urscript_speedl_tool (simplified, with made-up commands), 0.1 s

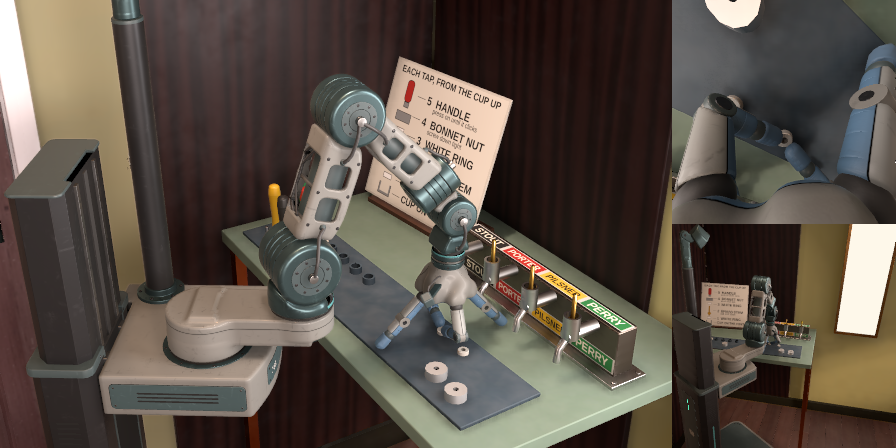R 177 1010 1467, -3 100 -1, -33 0 95, 12, tips 0 -15 126, 122 0 140, 0 15 126, -121 0 141. Base. Camera 1011, -1 46 89, 100 2 0

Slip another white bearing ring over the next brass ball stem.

speedl(in_tool([-0.002, 0.007, -0.037, 0.00, 0.00, 0.00]), a=5)
rq_move(255)
set_thumb([0.000, 0.000, 0.000])
set_index([-0.014, 0.000, 0.013])
set_middle([0.000, 0.000, 0.000])
set_ring([0.016, 0.000, 0.015])
set_base([0.000, 0.000, 0.00])
